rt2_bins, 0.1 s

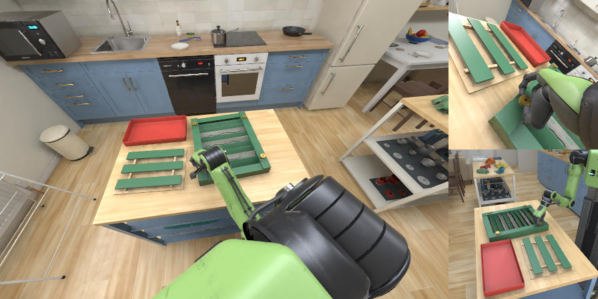R 464 -162 52, 0 0 -100, 100 -2 0, 5, tips 7 33 106, 28 60 108, 6 44 71, -10 41 64. Base. Head -35 52. Camera 111 -43 650, 51 -35 -79, -57 -82 0

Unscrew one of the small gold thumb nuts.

0 128 128 128 128 128 128 240 126 124 129 130 131 129 128 128 128 128 128 128 128 128 128 128 128
